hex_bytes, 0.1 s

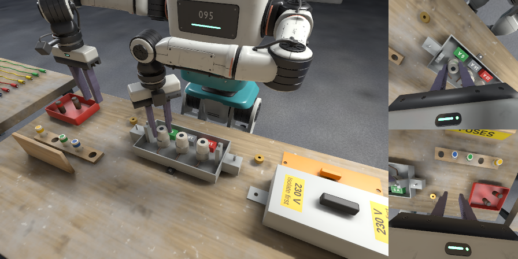R -338 394 584, 0 100 0, -91 0 41, 36. L -110 450 482, 0 100 0, 91 0 41, 34. Base. Camera 521, -1 68 73, 100 2 0

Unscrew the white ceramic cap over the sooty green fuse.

800800800800800800B7780080080080080057FFFF800800800
